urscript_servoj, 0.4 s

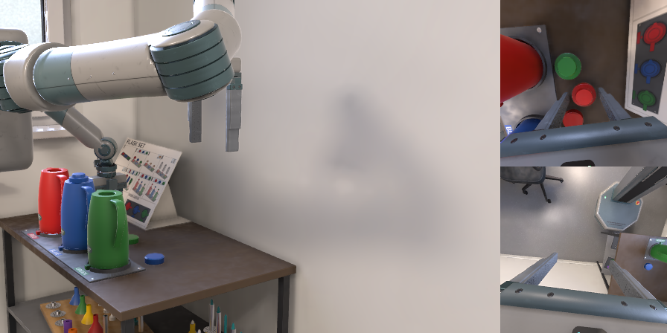R joints 107 76 -83 132 -71 105 -122, 397 -389 446, 0 0 -100, 0 100 0, 128. L joints 82 61 -124 88 86 -49 -53, 533 508 34, 0 0 -100, 99 13 0, 73. Torso joints 811. Base. Camera -243 -1421 626, 57 80 -19, 82 -58 2
servoj([1.8730, 1.3262, -1.4503, 2.2968, -1.2362, 1.8288, -2.1246]) # right
rq_move(0) # right
servoj([1.4346, 1.0722, -2.1684, 1.5414, 1.5060, -0.8500, -0.9290]) # left
rq_move(110) # left
set_torso([0.811])
set_base([0.000, 0.000, 0.0000])

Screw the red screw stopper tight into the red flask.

servoj([1.4360, 1.0726, -2.1671, 1.5423, 1.5079, -0.8540, -0.9302]) # left
rq_move(162) # left
set_base([0.000, 0.000, 0.0002])
